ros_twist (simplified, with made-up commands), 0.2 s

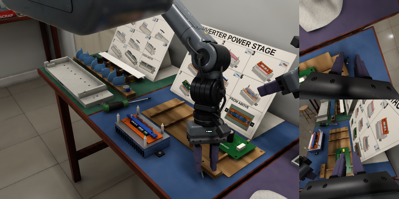R 462 -167 207, 12 76 -64, 99 -16 0, 22. L 232 -136 54, -18 -20 -96, -75 66 0, 31. Base. Camera -281 -431 601, 62 60 -51, 70 -72 -1

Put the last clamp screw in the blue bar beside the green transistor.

right_twist: {linear: {x: 0.000, y: 0.000, z: 0.000}, angular: {x: 0.00, y: 0.00, z: 0.00}}
right_gripper: {position: 0.022}
left_twist: {linear: {x: -0.002, y: -0.005, z: -0.045}, angular: {x: 0.00, y: 0.00, z: 0.00}}
left_gripper: {position: 0.031}
cmd_vel: {linear: {x: 0.000, y: 0.000}, angular: {z: 0.00}}
